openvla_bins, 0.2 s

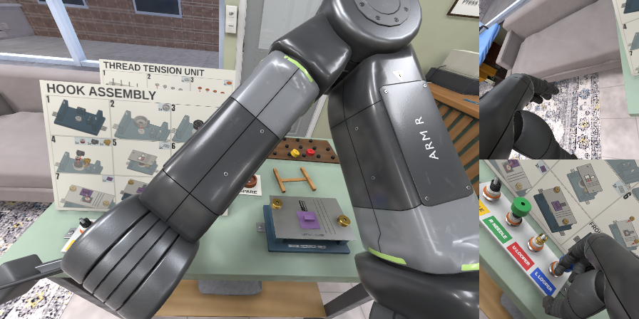R -141 158 338, -8 76 65, -32 -63 71, 19, tips 15 21 124, 16 67 124, 6 43 74, -10 40 66, -22 39 60. L -496 26 69, -8 76 64, 48 59 -65, 96, tips 15 12 123, 21 -106 124, 4 -106 125, -13 -107 122, -28 -104 102. Base. Head -29 32. Camera 416, 8 -76 -64

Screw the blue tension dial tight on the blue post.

118 122 135 128 128 128 54 128 128 128 128 130 129 128 128 128 128 128 128 128 128 128 127 128 129 128 128 128 255 128 128 128 128 128 128 128 128 128 128 128 128 128 128 128 128 128 128 128 128
